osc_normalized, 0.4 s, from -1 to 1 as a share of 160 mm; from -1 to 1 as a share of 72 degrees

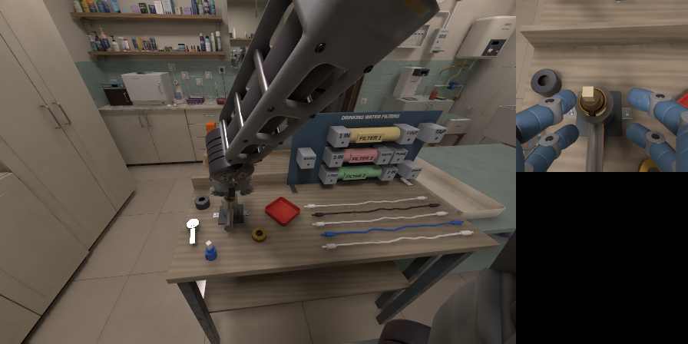R 742 220 157, 63 6 -78, 4 -100 -5, 45, tips 18 -30 147, 18 31 147, -18 31 147, -18 -31 147. Camera 322 181 493, 82 -8 -56, -10 -100 0

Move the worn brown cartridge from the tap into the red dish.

[0.066, 0.083, 0.034, -0.032, 0.032, -0.021, 0.28, 0.000, 0.000, 0.000, 0.000, 0.000, 0.000, 0.000, 0.000, 0.000, 0.000, 0.000, 0.000]
